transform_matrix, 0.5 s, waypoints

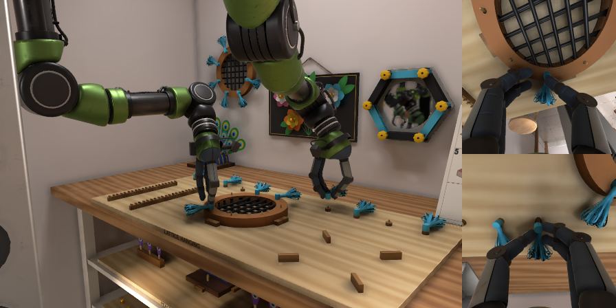R 614 -92 799, 1 3 -100, -8 100 3, 6, tips 0 -12 145, 12 12 147, -12 11 147. L 387 103 804, 0 -1 -100, -44 -90 1, 19, tips 0 17 144, 12 -19 147, -12 -18 146. Base. Camera -181 -543 1048, 70 70 -17, 70 -71 -2
right matrix: -0.997 -0.077 0.006 0.614 -0.077 0.997 0.033 -0.092 -0.008 0.032 -0.999 0.799; gripper: 0.006; thumb: 0.000 -0.012 0.145; index: 0.012 0.012 0.147; middle: -0.012 0.011 0.147
left matrix: 0.897 -0.441 0.000 0.387 -0.441 -0.897 -0.009 0.103 0.004 0.008 -1.000 0.804; gripper: 0.019; thumb: 0.000 0.017 0.144; index: 0.012 -0.019 0.147; middle: -0.012 -0.018 0.146
base: 0.000 0.000 0.000

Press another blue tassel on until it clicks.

right matrix: -0.996 -0.095 0.001 0.616 -0.094 0.995 0.032 -0.090 -0.004 0.032 -0.999 0.813; gripper: 0.000; thumb: 0.000 -0.004 0.142; index: 0.012 0.004 0.144; middle: -0.012 0.003 0.144
left matrix: 0.894 -0.445 0.045 0.393 -0.448 -0.890 0.090 0.109 0.000 -0.101 -0.995 0.816; gripper: 0.025; thumb: 0.000 0.024 0.149; index: 0.012 -0.018 0.147
